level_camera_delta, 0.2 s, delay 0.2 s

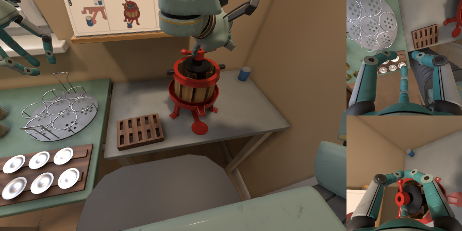R 162 188 444, 63 48 61, -19 86 -47, 68, tips 0 -8 147, 8 4 147, -94 55 130. L -341 194 325, 14 99 9, 86 -16 49, 37, tips 0 27 146, 22 -13 146, -23 -13 146. Base. Head -11 51. Camera 523, 0 78 63, 100 0 0

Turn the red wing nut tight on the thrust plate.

R504501558500500501501t500500500i500500500m496499497 L499500500t500500501i500500500m500500500 B500500500
